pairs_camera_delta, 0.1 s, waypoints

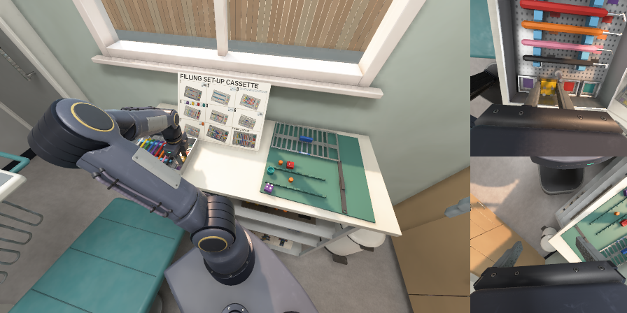R 450 140 286, 0 62 78, -62 -61 49, 110. L -238 8 756, 0 62 79, 24 -76 60, 32. Base. Head 52 52. Camera 621, 0 -62 -78

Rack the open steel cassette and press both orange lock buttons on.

R: position x=+0 y=+0 z=+0 rotation rx=+0.1 ry=+0.0 rz=+0.0 | L: position x=+0 y=-19 z=-24 rotation rx=-0.4 ry=+0.1 rz=+0.1 | base forward=+0 left=+0 turn_left=+0.0 | head pan=-0.2 tilt=+0.0
